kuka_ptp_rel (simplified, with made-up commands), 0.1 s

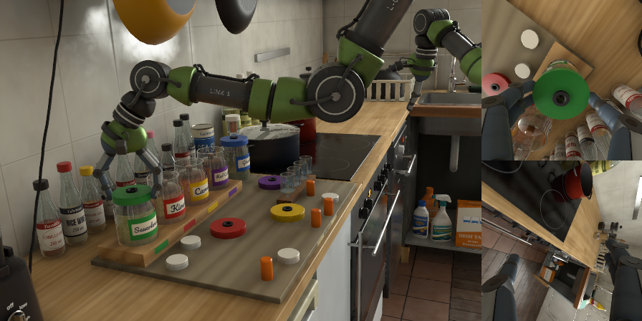R joints 37 -21 141 0 -111 -1, 350 -424 229, 61 -44 -65, 53 -38 76, 126, tips 0 -75 146, 12 74 147, -12 74 147. L joints 27 24 78 -9 -63 -166, 611 502 140, 0 0 -100, 78 63 0, 74, tips 0 46 145, 12 -46 146, -12 -45 146. Torso joints 816. Base. Camera -113 1100 460, 57 -77 -28, -81 -58 -6

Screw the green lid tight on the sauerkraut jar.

L: PTP_REL {A1 -0.04, A2 -0.01, A3 0.39, A4 -0.02, A5 -0.38, A6 0.00}
L: GRIP(59.7)
L: SET_thumb({thumb_x 0.0, thumb_y 2.7, thumb_z 0.4})
L: SET_index({index_x 0.0, index_y -3.0, index_z 0.3})
L: SET_middle({middle_x 0.0, middle_y -2.8, middle_z 0.2})
